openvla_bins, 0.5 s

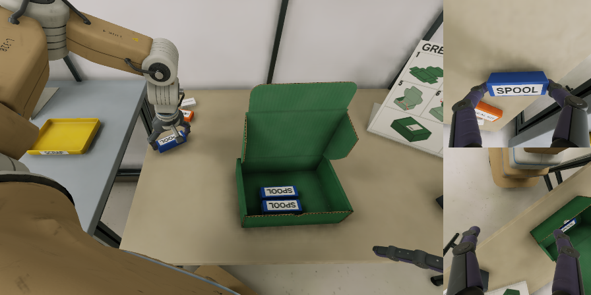R 320 213 325, -15 45 88, -78 -60 17, 126, tips 0 -75 146, 0 74 147. L -168 -25 690, -15 46 88, -83 42 -36, 92, tips 0 55 146, 0 -53 147. Base. Head 32 50. Camera 1340, 0 -64 -77

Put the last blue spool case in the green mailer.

128 128 128 128 128 128 255 128 128 128 128 128 128 148 108 60 127 134 137 156 128 128 128 128 128 128 128 128 128 128 128
